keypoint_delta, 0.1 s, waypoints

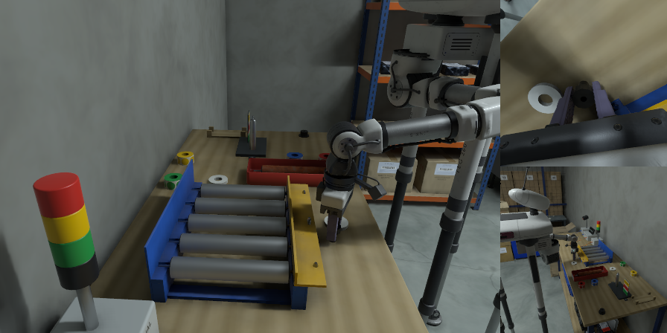R 196 474 678, 0 100 0, -45 1 -89, 29. Base. Camera 500, 0 42 91, 100 -1 0

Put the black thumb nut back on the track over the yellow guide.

R500490500487500474513500526 B500500500
